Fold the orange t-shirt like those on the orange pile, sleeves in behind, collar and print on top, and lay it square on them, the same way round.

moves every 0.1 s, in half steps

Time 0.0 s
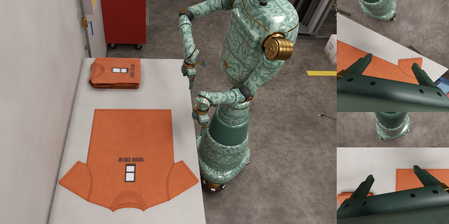C548 R547836614501600500527499404110e540763684 L557839529499600500526500403110e620803562

R503498504 L503498504
Le504502491
Le511504476
Le515504469
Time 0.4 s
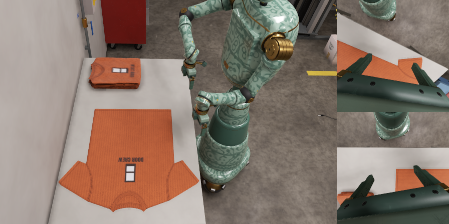C548 R547836614501600500527500404110e540763684 L557839528499600500526500403110e621804560

hold
hold
hold
hold
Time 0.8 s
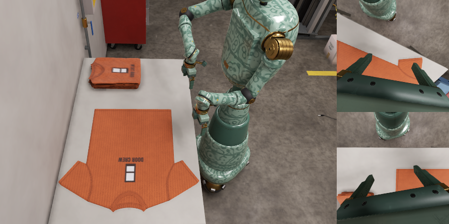C548 R547836614501600500527500404110e540763684 L557839529499600500526500403110e622804557

R500500500
hold
B500503499
B502509497
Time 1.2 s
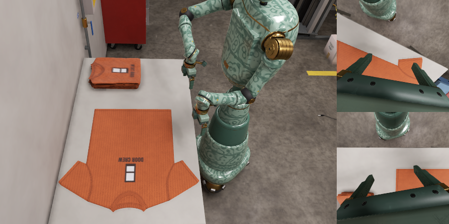C548 R547836614501600500527499404110e541763684 L557839529499600500526500403110e622804557

B503517494
B504525491
B505532489
B507539487
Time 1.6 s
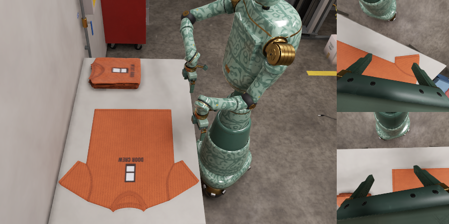C548 R548836604501600500524499403110e543763676 L556839519499600500523500403110e621804547

B508544485
B509550483
B510554481
B511557480
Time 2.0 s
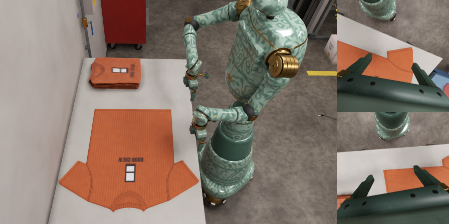C548 R549836587501600500519500402110e547763660 L552839501499600500518500402110e619804527

B511559480
B511560480
B511560480
B511559480
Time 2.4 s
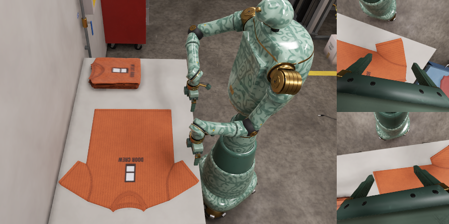C548 R549836566501600500513500401110e552763639 L547839480499600500512500401110e615804503

B510557480
B509553482
B509548484
B508543485
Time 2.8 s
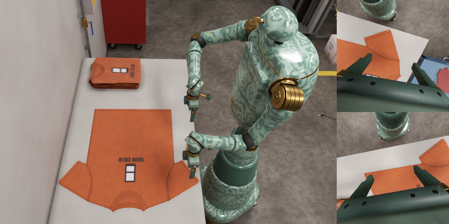C548 R548836548501600500508500400110e555763620 L541839463499600500507500400110e611804481

B506537487
B505530490
B504523492
B503515495
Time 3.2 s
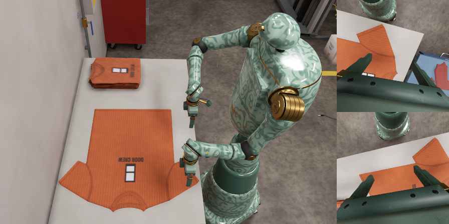C548 R547836539501600500505500400110e556763609 L538839453499600501504501400110e608804468

B501507498
hold
hold
hold
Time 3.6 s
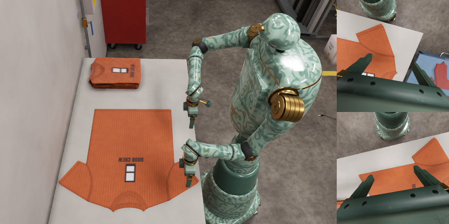C548 R547836538501600500505500400110e556763608 L538839453499600500504500400110e607804466

hold
R495498505500506500460 L497500497500506500460
R488498516500510500460 L492498498500510500460
R482498525500516500460 L486494497500516500460
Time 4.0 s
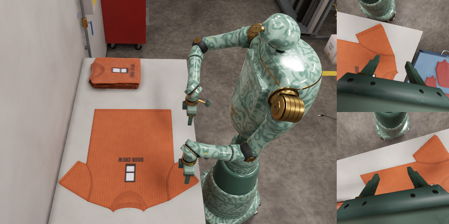C548 R545836540501600500500500400070e556763609 L537839452499600500499500400069e607804465

R476496527500522500473 L482494496500522500479
R470496534500528500500 L479494495500526500500
R467496540500532500500 L477494493500530500500
R464494543500534500500 L475494492500534500500
